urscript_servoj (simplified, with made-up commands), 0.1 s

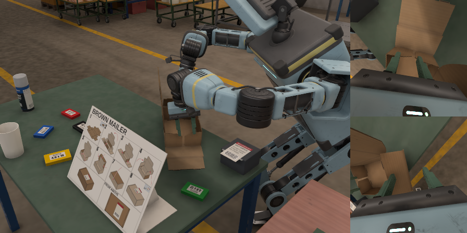R joints 122 47 -83 120 76 -76 80, 520 -142 90, 32 24 -92, -6 -96 -28, 72. L joints 133 30 -98 93 -78 89 -32, 529 135 72, -12 0 -99, 99 -8 -12, 43. Torso joints 266. Base. Camera 711 1143 727, -12 -86 -50, -99 14 0
right: servoj([2.1271, 0.8206, -1.4457, 2.0918, 1.3288, -1.3233, 1.3975])
right: rq_move(89)
left: servoj([2.3209, 0.5244, -1.7104, 1.6270, -1.3571, 1.5495, -0.5635])
left: rq_move(155)
set_torso([0.266])
set_base([0.000, 0.000, 0.0000])

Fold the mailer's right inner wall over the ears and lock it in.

right: servoj([2.0493, 0.7935, -1.4269, 2.1169, 1.2106, -1.1989, 1.4897])
right: rq_move(133)
left: servoj([2.2960, 0.5239, -1.7290, 1.6305, -1.3775, 1.5268, -0.5614])
left: rq_move(149)
set_base([0.000, 0.000, -0.0001])
